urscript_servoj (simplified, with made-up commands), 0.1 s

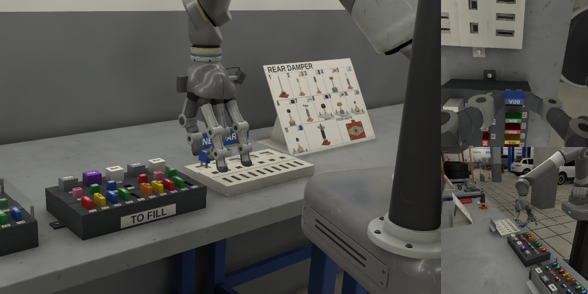R joints -60 38 -53 106 18 66 136, 547 174 976, -3 -1 -100, -95 -31 3, 21, tips 0 -24 174, 30 94 176, 0 21 177, -30 95 176. Torso joints 778. Camera -499 547 1317, 89 -35 -29, -35 -94 4
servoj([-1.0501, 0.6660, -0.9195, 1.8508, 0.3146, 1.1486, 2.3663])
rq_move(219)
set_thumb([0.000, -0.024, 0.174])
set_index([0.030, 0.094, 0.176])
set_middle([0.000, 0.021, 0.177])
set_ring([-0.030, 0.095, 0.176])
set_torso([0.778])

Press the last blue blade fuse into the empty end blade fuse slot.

servoj([-1.0983, 0.6767, -0.9130, 1.8473, 0.3246, 1.1526, 2.4135])
rq_move(244)
set_thumb([0.000, 0.010, 0.158])
set_middle([0.000, -0.029, 0.146])
set_ring([-0.030, 0.095, 0.177])
